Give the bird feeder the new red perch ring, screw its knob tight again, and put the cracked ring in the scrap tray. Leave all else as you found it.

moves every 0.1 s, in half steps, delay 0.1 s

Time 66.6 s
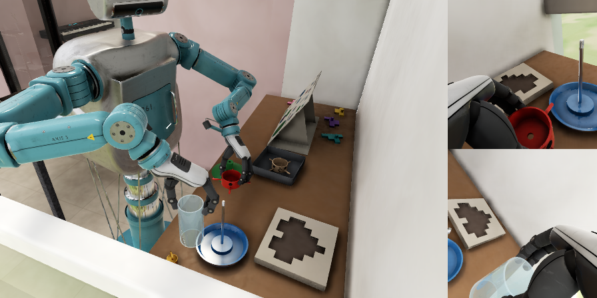C533 R485612366500600500600500490048t516515624i524578625m506579625e390575364 L511647440474590466421500561059t515490625i521416626m504416625e526608540

L490398434500512500500e512444425
L487418419500510500500e500452414
L485446400500510500500e487464403
L483484390498510500500e473482400
L483514390498510500500e461496406
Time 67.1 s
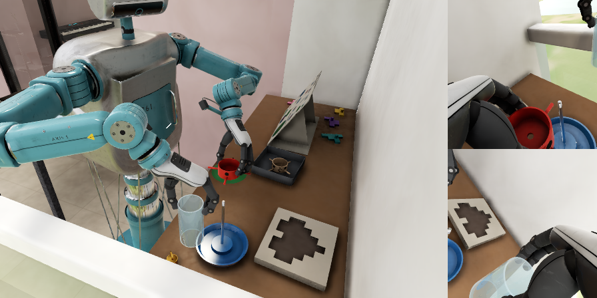C533 R485612366500600500600500490048t516515624i524578625m506579625e390575364 L507627418470591470428499569059t515490625i521416626m504416625e524597517

L486526407498508500500e460502422
L489524430498506498500
L494516464
L498508489498500500500
hold
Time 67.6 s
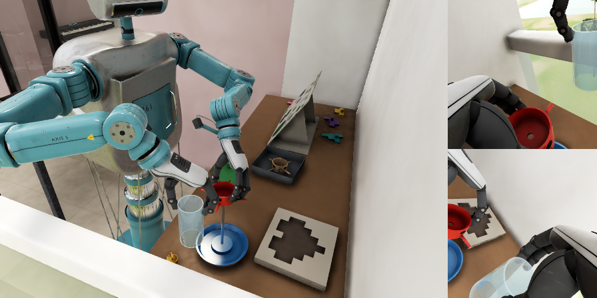C533 R485612366500600500600500490048t516515624i524578625m506579625e390575364 L504631400469591472432499573059t515490625i521416626m504416625e517597504

hold
L502506500
L502514500
L502516500498500502500
L502512500
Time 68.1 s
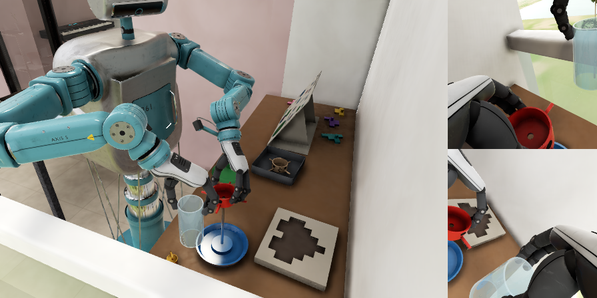C533 R485612366500600500600500490048t516515624i524578625m506579625e390575364 L504633400469590471432500573059t515490625i521416626m504416625e517599505

L502510500500500500500
L500508500
hold
L500502500
Rt501519497i498489498
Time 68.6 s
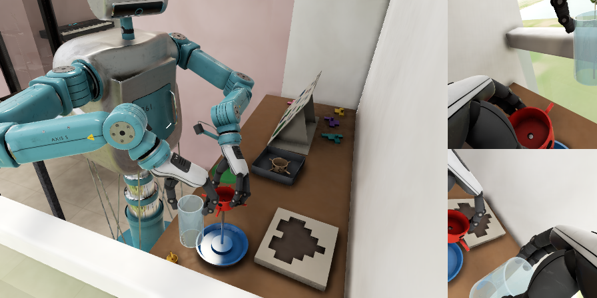C533 R485612366500600500600500490048t516515624i524578625m506579625e390575364 L504635400469590471432500573059t515490625i521416626m504416625e517600505

Lt500481498
L500504500
L500524500
L500550500
L500572500
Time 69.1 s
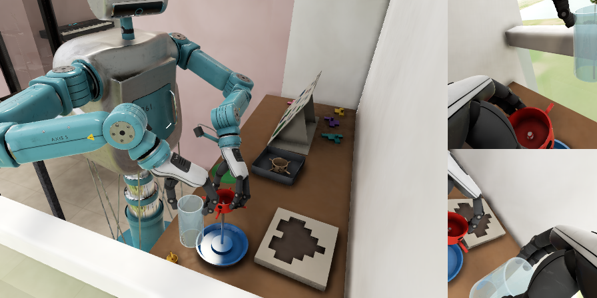C533 R485612366500600500600500490048t515515624i523578625m506579625e390575364 L504641400468590471432500573059t515490625i521416626m504416625e516603505

L500582500
L500586500e483536502
L500586500e482534500
L500586500e478534499
L500584502
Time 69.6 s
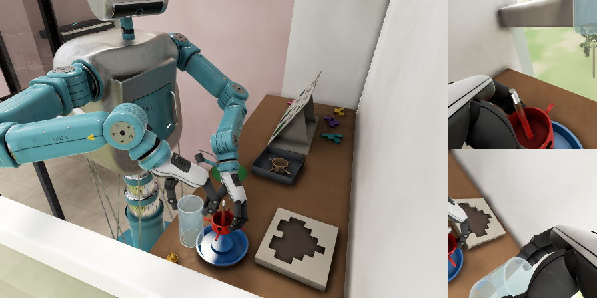C533 R485612366500600500600500490048t515515624i523578625m506579625e390575364 L504663400468590471432500573059t514490625i521416626m504416625e511612505

L500572500
L500556500
L502540500
L500528500t501486499i500510499m501504500
L500516500t500495500i500503500m500501500
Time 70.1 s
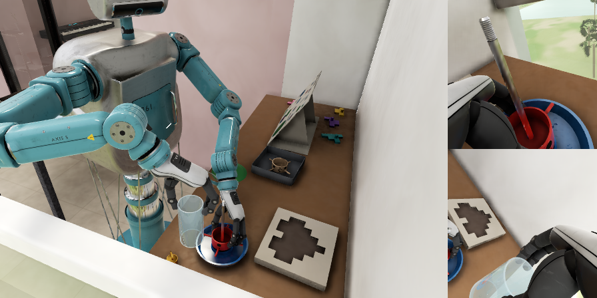C533 R485612366500600500600500490048t515515624i523578625m506579625e390575364 L504677400468590471432500573059t514490625i521416626m504416625e506618504

R503498505 Lt500501500i500499500m500499500
R513492523t500519497 Lt500501500i500499500m500499500
R526482549 L500498500t500502500i500498500m500498500
R543474577 L502476502t500502500i500498500m500498500
R552472597 L505454505t500505500i500495500m500495500
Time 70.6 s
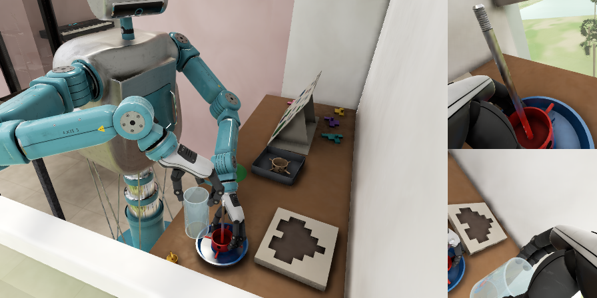C533 R491609376500600500600500490048t514515624i523578625m506579625e396574363 L504676400469590471432500573064t514493625i521413626m504414625e506618504

R558484607 L525448526t500508500i500492500m500492500e540476531
R558506607 L542456552m500493500e554476555
R547548586 L538472588505508495500
R530584558e545524508 L520484613509514488500t501498500i500502500m500503500
R514610528 L504494624509518486500t501491500i500509500m501510500
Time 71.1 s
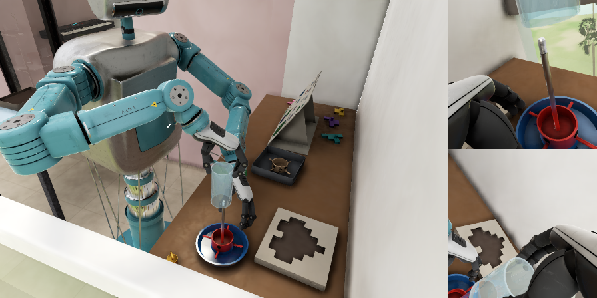C533 R503616399500600500600500490048t514515624i523578625m506579625e416575365 L512667418472592474435501576079t515500625i521406626m504406625e519613521

R504620509 L497498626509520486500t500489500i500511500m501512500
R500618500 L496500628512520484500t500490500i500511500m500512500
R498604500 L498500629512518484500t500490500i500510500m500505500e522472605
R498582500 L498500629512518484500i500505500m500505500e516466604
R498558500 L497498626511520486500t500498500i500503500e507464608
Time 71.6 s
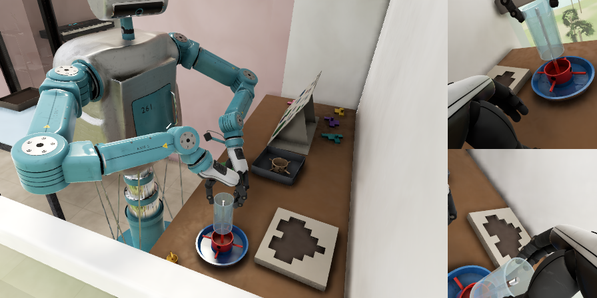C533 R504644400500600500600500490048t514515624i523578625m506579625e417587366 L512666451483598486448503586048t515485625i521422626m504421625e525608550

R500530500 L496500628511520486500t500502500m500501500e495464605
R500510500 L496500628512518484500t500496499i500505499m500502499e487462608
L496500628512518484500t500498500i500501500m500501500e478458610
L498500622511518486500t500495500i500503500m500502500
L498500602509516488500t499500500i500498500m500500501
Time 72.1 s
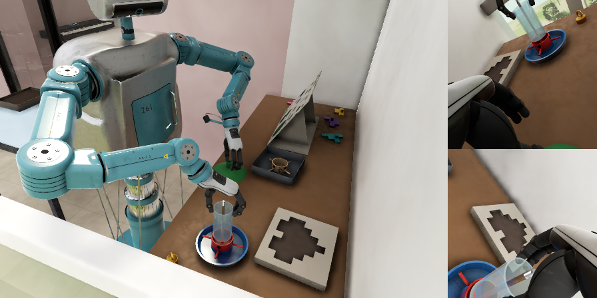C533 R504649400500600500600500490048t514515624i523578625m506579625e417589366 L512666485496600497464502593043t515482625i521425625m504424625e521598578

L498502575508512492500t500501500
L499502541505506495500t500501500
L501500515m500500499
Rt502519497
hold
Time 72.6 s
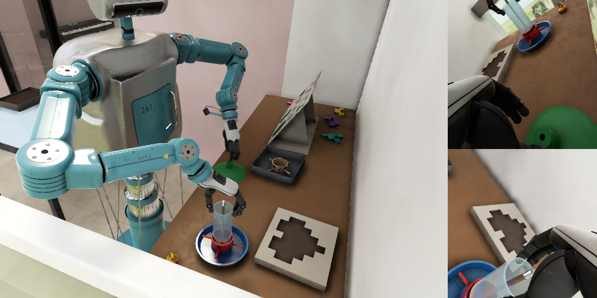C533 R504648400500600500600500490048t514515624i523578625m506579625e417589366 L512666496500600500469500595044t515483624i521424625m504424625e517595587

L500504498
R500504500498500500500 L500522500
R502510500496500499500 L500542500
R502514502 L502554500
R500512502 L500552500t500497500i500502500m500502500
R500510500 L500532500t500491500i500508500m500508500
